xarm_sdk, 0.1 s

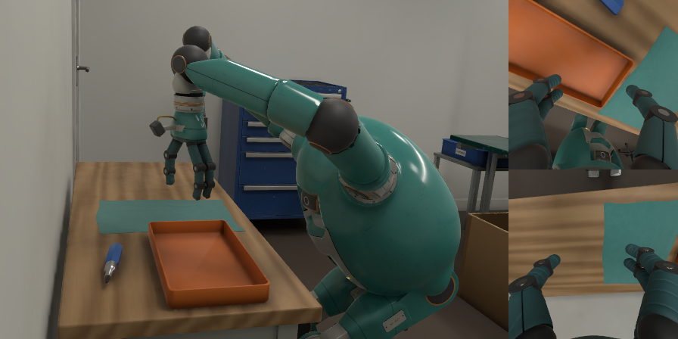R 456 -124 184, 0 0 -100, 0 100 0, 96, tips 0 -58 145, 12 54 146, -12 54 146. L 525 268 139, -1 0 -100, 44 -90 0, 95, tips 0 58 146, 12 -54 147, -12 -54 147. Base. Camera 676 1332 422, -26 -94 -22, -97 25 7
right.set_servo_cartesian([456.1, -124.4, 183.6, -179.9, 0.3, -180.0])
right.set_gripper_position(644)
right.move_thumb(0.0, -58.4, 145.4)
right.move_index(11.5, 54.3, 146.4)
right.move_middle(-11.5, 54.3, 146.4)
left.set_servo_cartesian([524.7, 267.8, 139.5, -179.9, 0.3, 26.0])
left.set_gripper_position(642)
left.move_thumb(0.0, 58.5, 146.0)
left.move_index(11.5, -54.0, 147.0)
left.move_middle(-11.5, -54.0, 147.0)
base.move(0.0, 0.0, 0.0)

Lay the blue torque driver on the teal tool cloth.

right.set_servo_cartesian([435.0, -124.7, 150.6, -180.0, 0.1, -180.0])
right.set_gripper_position(534)
right.move_thumb(0.0, -52.4, 145.4)
right.move_index(11.5, 42.3, 146.4)
right.move_middle(-11.5, 42.3, 146.4)
left.set_servo_cartesian([553.3, 276.6, 128.5, -180.2, -0.1, 41.5])
left.set_gripper_position(543)
left.move_thumb(0.0, 52.5, 146.0)
left.move_index(11.5, -43.0, 147.0)
left.move_middle(-11.5, -43.0, 147.0)
base.move(-0.1, 0.2, 0.0)
